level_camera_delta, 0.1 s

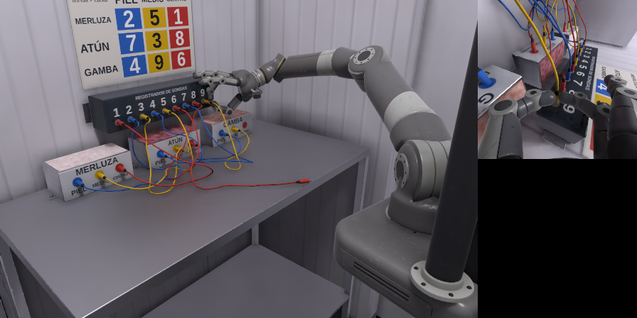R -104 310 1254, -88 34 -35, -24 -93 -29, 4, tips 0 -15 158, 30 95 177, 0 12 161, -30 95 176. Base. Camera 475, -1 39 92, 100 2 0

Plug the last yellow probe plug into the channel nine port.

R495500505500500500496t500516489i500500500m500476484r500500500 B500500500
